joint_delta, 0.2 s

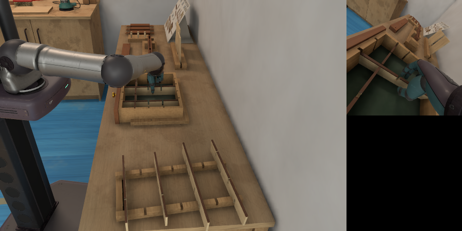R joints 8 90 73 88 -65 37 -36, 429 404 46, -1 6 -100, -20 98 6, 31, tips 15 24 124, 24 70 126, 6 70 125, -10 39 64, -21 39 59. Torso joints 713. Base. Camera 669 -797 724, -9 82 -57, 99 13 2

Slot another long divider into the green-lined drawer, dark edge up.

R512466519516519518514500t500500500i500501499m500500500r500500502l500500501 B500500500
